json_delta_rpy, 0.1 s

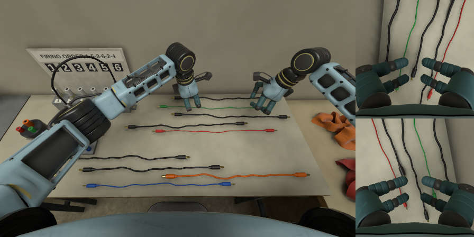R 500 -298 95, 8 27 -96, 96 -29 0, 22, tips 19 -19 109, 19 19 109, -19 18 109, -19 -19 109. L 521 -55 79, 5 -21 -98, -97 -24 0, 21, tips 19 19 109, 19 -18 109, -19 -19 109, -19 19 109. Base. Head 0 57. Camera 125 -2 571, 54 0 -84, 0 -100 0

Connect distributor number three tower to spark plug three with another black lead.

{"right": {"position": {"x": -0.6, "y": -20.9, "z": -7.8}, "rotation": {"roll": -2.2, "pitch": 0.5, "yaw": 2.8}}, "left": {"position": {"x": -3.1, "y": -3.9, "z": -7.1}, "rotation": {"roll": 1.6, "pitch": 0.4, "yaw": -2.7}}}
